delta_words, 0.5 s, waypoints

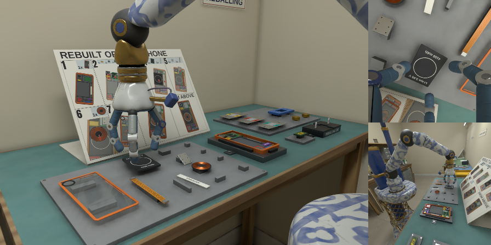R -105 217 589, 1 100 0, -82 1 -57, 71, tips 0 -44 147, 38 22 147, -38 22 147. Camera 265, 0 26 97, 100 0 0

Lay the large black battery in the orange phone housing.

R left 3 down 5 near 1 ccw 1 open 1t500500500i500500500m500500500
